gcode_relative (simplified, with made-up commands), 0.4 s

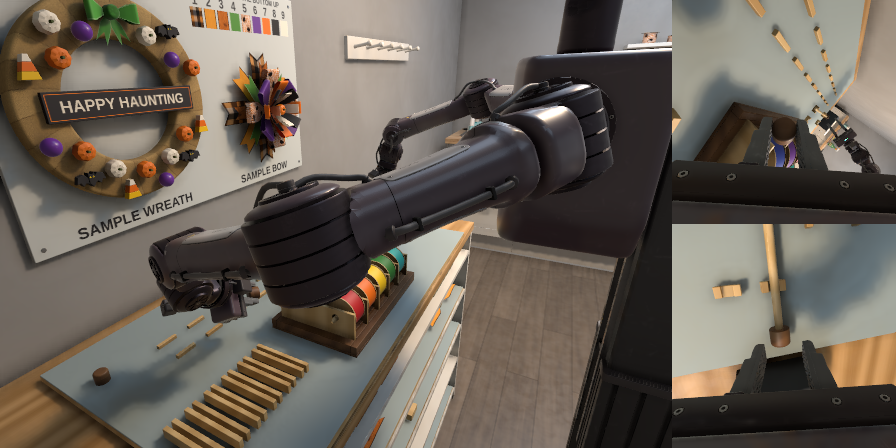R 601 -491 77, 24 -1 -97, 97 0 24, 38. L 575 219 111, 17 -80 -57, 52 -42 74, 24. Base. Camera 72 709 527, 47 -80 -37, -87 -50 -3

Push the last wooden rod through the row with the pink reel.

T2 G91 G1 X-44.3 Y12.0 Z4.5 A1.3 B15.3 C15.9 S0.0
